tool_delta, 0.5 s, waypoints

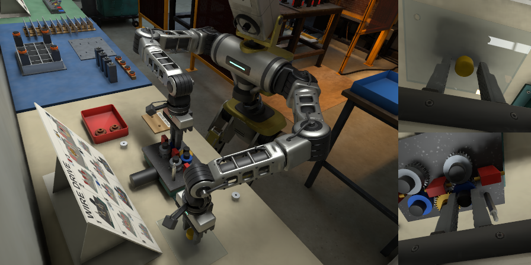R -18 596 697, -1 100 -1, -54 0 84, 20. L 47 673 412, 0 100 0, -55 0 84, 40. Base. Camera 1517, 6 62 78, 100 -10 0

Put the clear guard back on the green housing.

R499500499500499500511 L501499496500500500460 B500500500
